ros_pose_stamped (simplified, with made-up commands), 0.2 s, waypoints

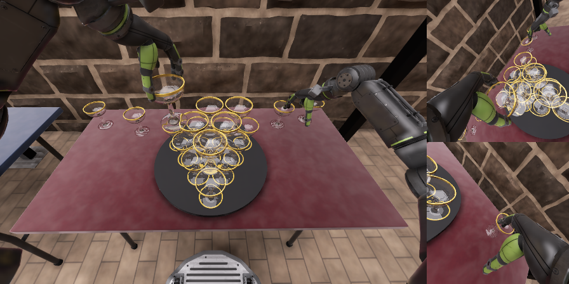R 614 -330 134, 0 0 -100, 93 36 0, 96, tips 15 -12 123, 24 106 124, 6 106 126, -10 40 66, -21 39 60. L 444 109 356, 1 -1 -100, -91 41 -1, 80, tips 16 1 125, 24 -94 125, 6 -94 125, -10 -43 56, -22 -41 50. Base. Head 0 48. Camera 96 -1 546, 67 0 -74, 0 -100 0
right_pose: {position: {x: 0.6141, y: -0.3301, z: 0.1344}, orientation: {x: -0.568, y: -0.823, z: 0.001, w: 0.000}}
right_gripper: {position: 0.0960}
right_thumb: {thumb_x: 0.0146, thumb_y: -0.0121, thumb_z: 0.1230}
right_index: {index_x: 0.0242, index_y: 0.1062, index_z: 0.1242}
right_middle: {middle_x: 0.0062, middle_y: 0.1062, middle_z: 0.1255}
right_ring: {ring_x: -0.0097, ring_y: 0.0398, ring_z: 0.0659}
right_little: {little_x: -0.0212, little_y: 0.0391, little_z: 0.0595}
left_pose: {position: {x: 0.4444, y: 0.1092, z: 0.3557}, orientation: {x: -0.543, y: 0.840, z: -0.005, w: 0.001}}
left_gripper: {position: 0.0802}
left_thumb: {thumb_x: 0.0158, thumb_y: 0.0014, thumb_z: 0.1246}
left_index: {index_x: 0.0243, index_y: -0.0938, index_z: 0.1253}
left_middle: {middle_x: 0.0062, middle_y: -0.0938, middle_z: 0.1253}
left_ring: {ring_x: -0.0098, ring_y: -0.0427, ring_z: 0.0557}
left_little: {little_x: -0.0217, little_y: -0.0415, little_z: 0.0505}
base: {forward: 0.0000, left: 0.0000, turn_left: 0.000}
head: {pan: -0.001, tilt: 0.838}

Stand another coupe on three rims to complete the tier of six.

right_pose: {position: {x: 0.6178, y: -0.3298, z: 0.1315}, orientation: {x: -0.568, y: -0.823, z: 0.002, w: 0.002}}
right_thumb: {thumb_x: 0.0147, thumb_y: -0.0121, thumb_z: 0.1231}
right_index: {index_x: 0.0241, index_y: 0.1068, index_z: 0.1242}
right_middle: {middle_x: 0.0061, middle_y: 0.1064, middle_z: 0.1255}
right_ring: {ring_x: -0.0098, ring_y: 0.0403, ring_z: 0.0660}
right_little: {little_x: -0.0209, little_y: 0.0390, little_z: 0.0596}
left_pose: {position: {x: 0.4495, y: 0.1087, z: 0.3539}, orientation: {x: -0.543, y: 0.840, z: -0.004, w: -0.001}}
left_gripper: {position: 0.0649}
left_thumb: {thumb_x: 0.0160, thumb_y: -0.0148, thumb_z: 0.1253}
left_index: {index_x: 0.0231, index_y: -0.0841, index_z: 0.1254}
left_middle: {middle_x: 0.0060, middle_y: -0.0864, middle_z: 0.1251}
left_ring: {ring_x: -0.0102, ring_y: -0.0422, ring_z: 0.0562}
left_little: {little_x: -0.0213, little_y: -0.0411, little_z: 0.0508}
base: {forward: 0.0451, left: 0.0025, turn_left: -0.002}
head: {pan: -0.001, tilt: 0.841}
